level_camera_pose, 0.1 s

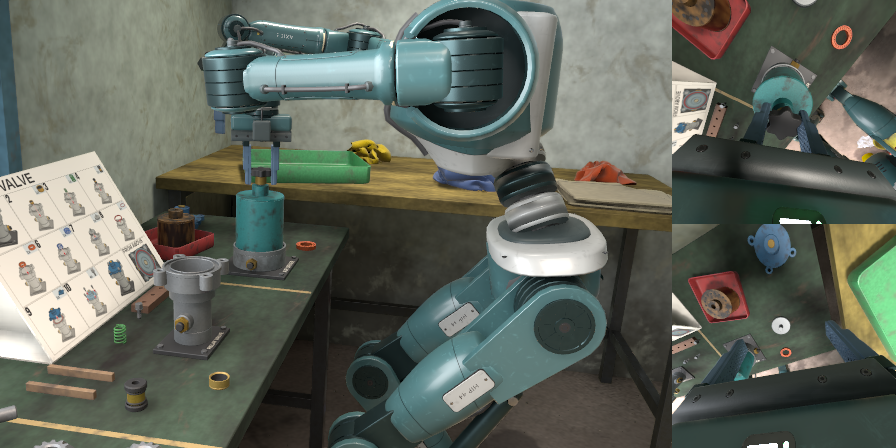R -223 174 1448, 0 100 -1, 32 0 95, 110. L -133 243 1208, 1 100 1, 99 -1 13, 38. Base. Camera 1057, 1 26 97, 100 -5 0
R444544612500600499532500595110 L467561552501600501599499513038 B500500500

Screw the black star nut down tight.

R444543612500600500532500595110 L467561551500600501593500464032
